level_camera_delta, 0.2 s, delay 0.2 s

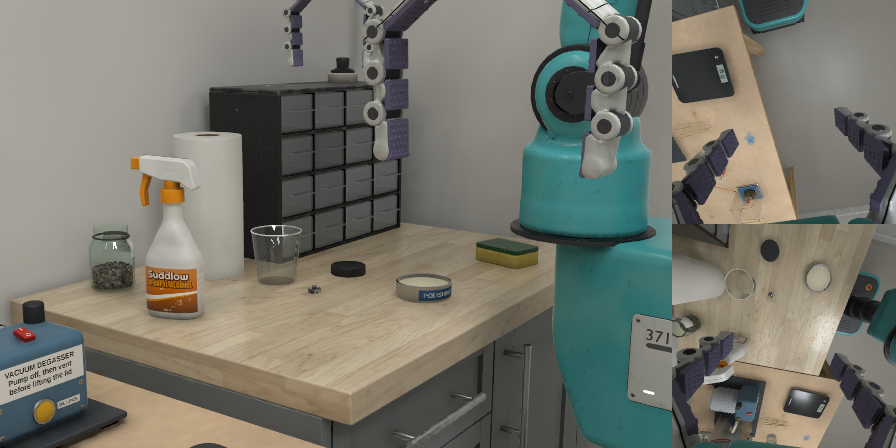R -6 33 1283, 0 100 0, 81 0 -58, 116. L 87 69 511, 0 100 0, 81 0 -58, 116. Camera 377, 0 20 98, 100 0 0

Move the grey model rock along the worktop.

R500534500 L500534500
